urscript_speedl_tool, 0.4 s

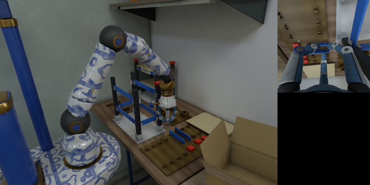R 109 543 868, -1 100 0, 8 0 100, 22, tips 0 -19 147, 16 9 146, -16 10 146. Base. Camera 649, -3 40 92, 100 7 0

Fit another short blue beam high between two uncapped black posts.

speedl(in_tool([-0.116, 0.029, 0.065, 0.00, -0.01, 1.26]), a=5)
rq_move(215)
set_thumb([0.000, 0.000, 0.000])
set_index([0.000, 0.000, 0.000])
set_middle([0.000, 0.000, 0.000])
set_base([0.000, 0.000, 0.000])
